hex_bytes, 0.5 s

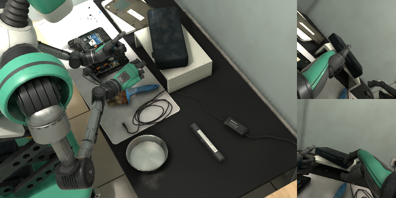R -126 1266 1110, 27 67 69, 73 -61 30, 32, tips 15 23 125, 24 70 125, 6 70 125, -10 40 66, -21 39 59. L -156 1283 1214, 89 -2 -45, -45 3 -89, 0, tips 67 -94 80, 23 -42 59, 5 -41 60, -12 -34 50, -29 -44 57. Camera 1412, -5 79 61, 100 6 0

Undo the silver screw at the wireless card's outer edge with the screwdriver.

7FF800800800800800ABB8008008008008008008008008008008008008008008007EF6DD7E1C627E2832FFF800800800800800800800800800800800800800800800
